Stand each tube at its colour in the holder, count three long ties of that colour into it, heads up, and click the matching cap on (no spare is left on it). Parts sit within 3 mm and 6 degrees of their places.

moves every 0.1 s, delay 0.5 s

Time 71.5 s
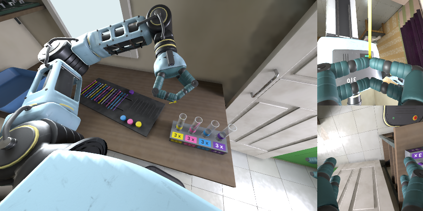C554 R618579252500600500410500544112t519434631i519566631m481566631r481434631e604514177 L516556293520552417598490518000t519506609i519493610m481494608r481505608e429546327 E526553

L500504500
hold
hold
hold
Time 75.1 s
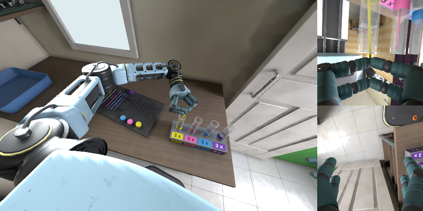C554 R618579252500600500410500544112t519434631i519566631m481566631r481434631e603514177 L529592306522532408596506526000t519507610i519494609m481494608r481505608e446565329 E526553

L434509520521504494500
L428516522523505494500e442486483
L427520523524506494500t500500499r500501500e443486478
L427521523524507495500
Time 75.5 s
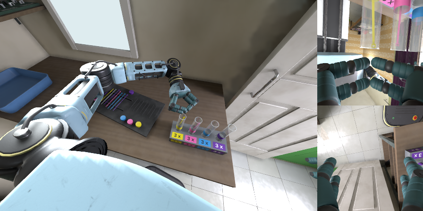C554 R618579252500600500410500544112t519434631i519566631m481566631r481434631e603514177 L527591306522534409597506526003t519510610i519491609m481491609r481508609e444563329 E526553

L427522523524508496500
L427523524524509497500
L427523524524510497500
L428524524524510498500
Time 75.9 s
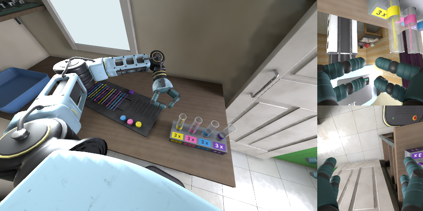C554 R618579252500600500410500544112t519434631i519566631m481566631r481434631e604514177 L507593313523553418597493522013t519515610i519486609m481486609r481514609e426559325 E526553

L428524523524510498500
L428524523524510499500
L428524524524511500500
L428524524523511501500
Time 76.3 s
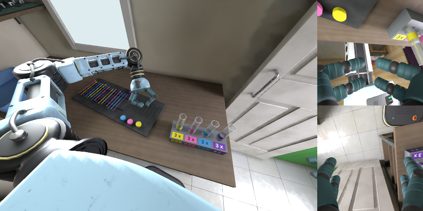C554 R618579252500600500410500544112t519434631i519566631m481566631r481434631e604514177 L483601321521572434598482511013t519515609i519485609m481486609r481515609e407555315 E526553

L428524524523511502500
L428525524523511503500e482495462
L428525524523512504500e485496464
L429525524523512504500e488497467
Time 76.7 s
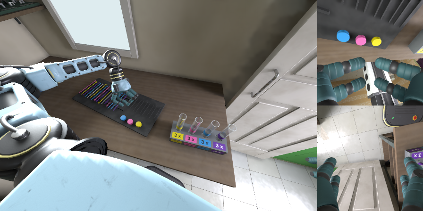C554 R618579252500600500410500544112t519434631i519566631m481566631r481434631e604514177 L458610330518587454597477495013t519515609i519485609m481485609r481515609e394553302 E526553

L431525523522511504500e491496471
L438524520520510504500
L447521517517508505500
L464515512512506504500
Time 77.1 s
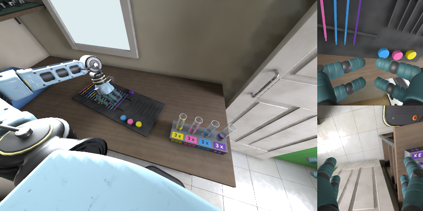C554 R618579252500600500410500544112t519434631i519566631m481566631r481434631e604514177 L434618339513596477596481477013t519515609i519485609m481486609r481515609e387550288 E526553

L479510507507503503500
L491505503
L496501501502500501500
hold
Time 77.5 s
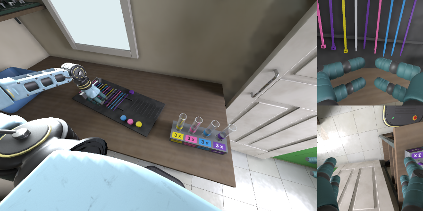C554 R618579252500600500410500544112t519434631i519566631m481566631r481434631e604514177 L411627348509600500592492462013t519515609i519485609m481486609r481515609e384549279 E526553

hold
hold
L500500499
hold
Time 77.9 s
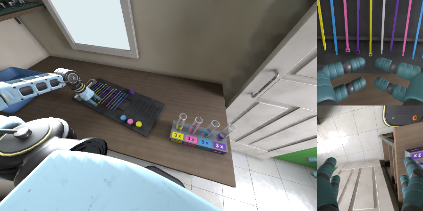C554 R618579252500600500410500544112t519434631i519566631m481566631r481434631e604514177 L401631352506599510590499456013t519515609i519485609m481486609r481515609e383549277 E526553

L501500499
L502500499
hold
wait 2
L500501497
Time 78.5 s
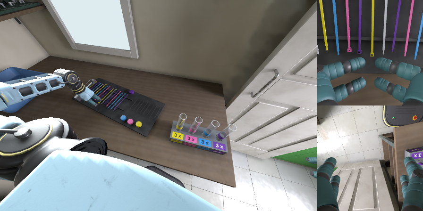C554 R618579252500600500410500544112t519434631i519566631m481566631r481434631e604514177 L401632352505599511590500457013t519515609i519485609m481486609r481515609e383548276 E526553

L500503496
L501506496
L501508498500501499500
L501512500
L501514501
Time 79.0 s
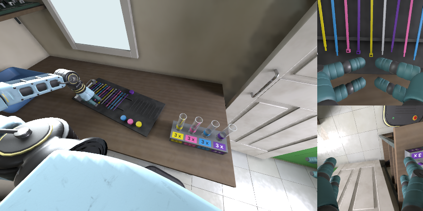C554 R618579252500600500410500544112t519434631i519566631m481566631r481434631e604514177 L401632352505599511590500457013t519515609i519485609m481486609r481515609e383548276 E526553

L500512501500500500500
L501508500
hold
Lt500495500i500505500m500505500r500495500
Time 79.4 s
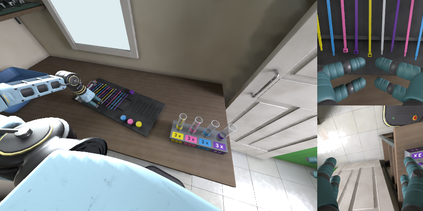C554 R618579252500600500410500544112t519434631i519566631m481566631r481434631e604514177 L402634351505599511590500456013t519515609i519485609m481486609r481515609e383548277 E526553

L500499500
Li500505500r500495500
Lt500495500i500505500m500505500r500495500
L500499500t500495500i500505500m500505500r500495500
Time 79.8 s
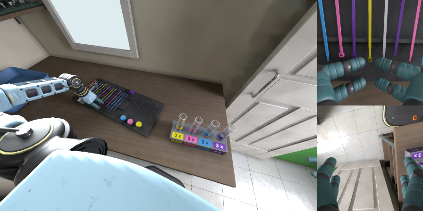C554 R618579252500600500410500544112t519434631i519566631m481566631r481434631e604514177 L402638352506599511590499456013t519515609i519485609m481486609r481515609e384549279 E526553

Lt500495500i500505500r500495500
Lt500499500i500501500m500501500r500499500
Lt500499499i500503498m500502499r500497498
Lt500496497i500506495m500506496r500494496
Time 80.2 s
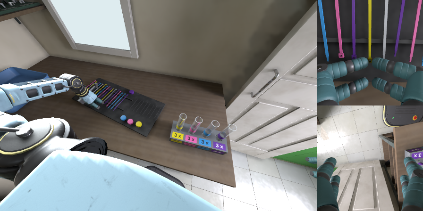C554 R618579252500600500410500544112t519434631i519566631m481566631r481434631e604514177 L402638352506599511590499456004t519510609i519490609m481490609r481510609e384549279 E526553

Lt500494496i500509493m500508494r500491494
Lm500508494r500492494
hold
hold
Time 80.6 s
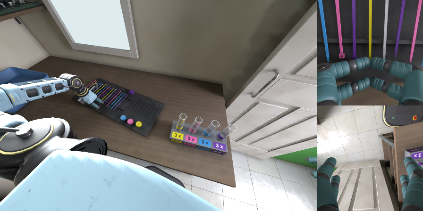C554 R618579252500600500410500544112t519434631i519566631m481566631r481434631e604514177 L402638352506599511590499456000t519506609i519493610m481493609r481507610e384549279 E526553

L500496499
L501490499
L506475496499499500500
L514462492497498499500e497500488
L529455485492496498500
L543454478488494497500
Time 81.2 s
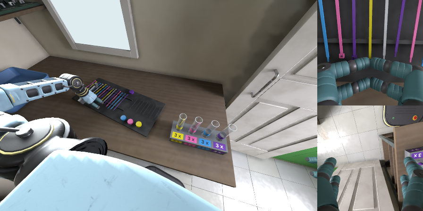C554 R618579252500600500410500544112t519434631i519566631m481566631r481434631e604514177 L402638352506599511590499456000t519506609i519493610m481494608r481505609e384549279 E526553

L554456472485492497500
L559458470484491497500
L561459469483491497500
L562461468483491497500
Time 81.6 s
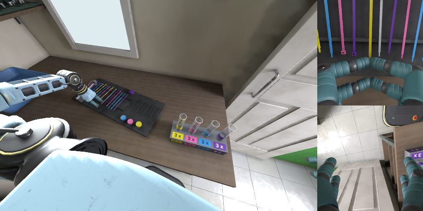C554 R618579252500600500410500544112t519434631i519566631m481566631r481434631e604514177 L404631351506599510590499457000t519506609i519493610m481494608r481505608e383548276 E526553

L562461468482491498500
L562462468482491498500
L562463468482491499500
L563463468482492499500
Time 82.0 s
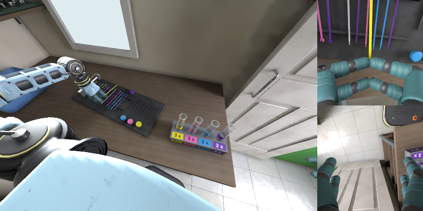C554 R618579252500600500410500544112t519434631i519566631m481566631r481434631e604514177 L420616343509600497593491465000t519506609i519493610m481494608r481505608e383548276 E526553

L563463468482492499500
L563463467481492499500
L563464467481491500500
Re500500501 L563464467481492500500e534499543
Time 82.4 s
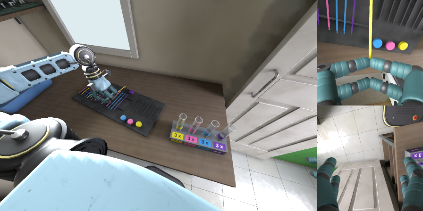C554 R618579252500600500410500544112t519434631i519566631m481566631r481434631e604514177 L441603332512597479596483478000t519506609i519493610m481494608r481505608e386549285 E526553

L563464468481492501500
L564465468481492501500
L564465469481492502500
L565466468480492502500
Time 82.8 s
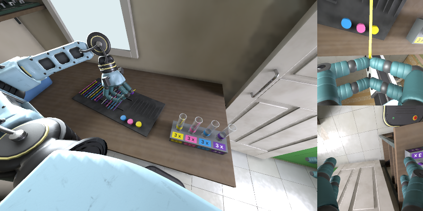C554 R618579252500600500410500544112t519434631i519566631m481566631r481434631e604514177 L463590321515591462598480492000t519506609i519493610m481494608r481505608e392550299 E526553

L565466468480493503500e552493530
L565467469480493503500
L566468470480493504500
L565471471480493504500
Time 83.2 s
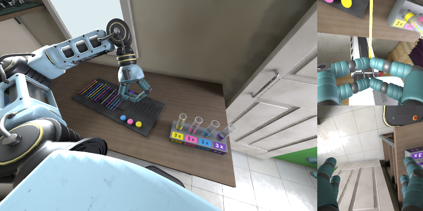C554 R618579252500600500410500544112t519434631i519566631m481566631r481434631e604514177 L484578310518581445598481505000t519506609i519493610m481494608r481505608e405550313 E526553

L560478474481494504500
L551486479484495503500
L534495487488496502500
L519501494
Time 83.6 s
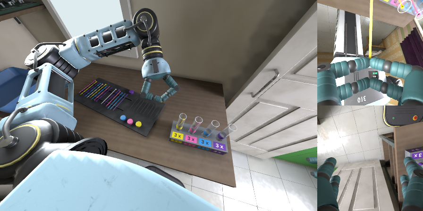C554 R618579252500600500410500544112t519434631i519566631m481566631r481434631e603514177 L507565300520568430598488517000t519506609i519493610m481494608r481505608e423547324 E526553

hold
L501502500
hold
hold
